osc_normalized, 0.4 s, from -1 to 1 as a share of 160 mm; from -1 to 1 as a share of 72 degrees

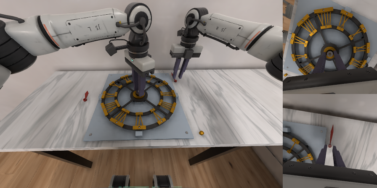R 599 -205 40, 0 0 -100, 2 -100 0, 23. L 462 10 57, 0 0 -100, 85 53 0, 32. Base. Head 0 46. Camera 151 0 355, 70 0 -72, 0 -100 0

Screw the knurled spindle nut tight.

[0.000, 0.000, 0.000, 0.000, 0.000, 0.000, 0.64, 0.000, 0.000, 0.000, 0.000, -0.002, 0.696, 0.50, 0.000, 0.000, 0.000, 0.000, 0.000]
